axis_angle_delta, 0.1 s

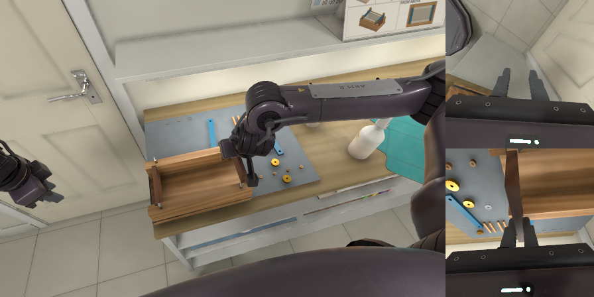R 474 -158 138, 50 -1 -87, 2 100 0, 11. L 468 328 150, 18 0 -98, 85 50 15, 32. Base. Head -16 54. Camera 126 -19 660, 56 -16 -81, -28 -96 0

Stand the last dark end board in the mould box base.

right position: 0.1 0.0 -0.6; rotation: -0.86 -0.35 0.37 0.1; gripper: 0.0
left position: 0.0 0.0 0.0
base: 0.0 0.0 0.0
